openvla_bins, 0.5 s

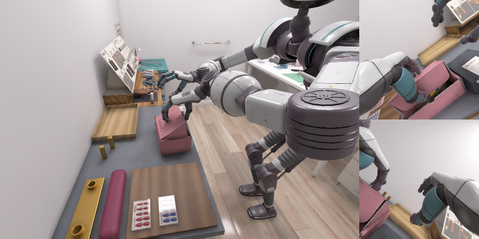R -73 -159 950, -73 68 7, -53 -49 -69, 78, tips 22 8 153, 30 108 155, 6 107 155. L -19 -4 844, -24 83 51, 97 17 18, 62, tips 22 -17 153, 30 -100 155, 6 -100 154. Base. Camera 1375, 0 -84 -54

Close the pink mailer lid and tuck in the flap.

170 145 150 124 149 133 96 128 140 128 128 114 128 128 114 128 140 137 133 131 151 94 140 128 132 128 128 125 128 128 123 128 128 128 128
